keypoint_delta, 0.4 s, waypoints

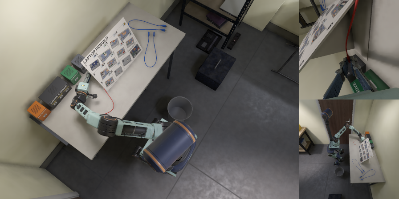R -426 1433 693, 8 34 94, -18 93 -32, 10. Base. Camera 1501, 0 94 33, 100 0 0

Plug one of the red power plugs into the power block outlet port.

R508503514498510496502490503 B500500500
